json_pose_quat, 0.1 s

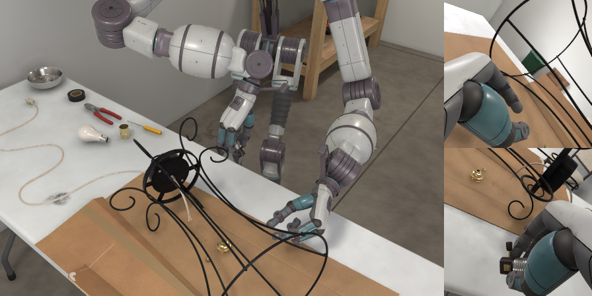R 541 108 852, -7 3 -100, 91 -41 -8, 20, tips 22 37 153, 30 78 154, 6 78 154. L 796 309 831, 54 -77 -33, -80 -60 9, 7, tips 22 -39 153, 24 -77 155, 8 -54 93. Camera 1541 467 1667, -73 -30 -61, -38 92 0
{"right": {"position": [0.541, 0.108, 0.852], "rotation": [0.030, -0.838, -0.544, 0.022], "gripper": 0.020, "thumb": [0.022, 0.037, 0.153], "index": [0.030, 0.078, 0.154], "middle": [0.006, 0.078, 0.154]}, "left": {"position": [0.796, 0.309, 0.831], "rotation": [0.291, 0.741, -0.342, 0.499], "gripper": 0.007, "thumb": [0.022, -0.039, 0.153], "index": [0.024, -0.077, 0.155], "middle": [0.008, -0.054, 0.093]}}

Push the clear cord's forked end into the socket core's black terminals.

{"right": {"position": [0.540, 0.084, 0.851], "rotation": [0.080, -0.860, -0.503, -0.001], "gripper": 0.006, "thumb": [0.025, 0.068, 0.141], "index": [0.029, 0.058, 0.147], "middle": [0.007, 0.067, 0.150]}, "left": {"position": [0.794, 0.283, 0.826], "rotation": [0.293, 0.735, -0.334, 0.512], "thumb": [0.022, -0.039, 0.152], "index": [0.024, -0.078, 0.155], "middle": [0.008, -0.055, 0.093]}}
